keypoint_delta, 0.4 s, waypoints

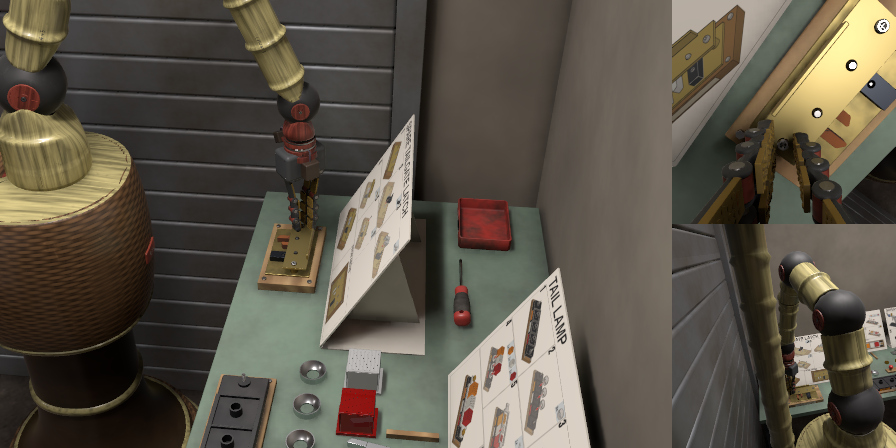R -72 1017 1388, 0 100 0, -83 0 -57, 16. Base. Camera 1078, 0 59 80, 100 0 0

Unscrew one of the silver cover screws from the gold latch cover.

R499499500485501503518501497
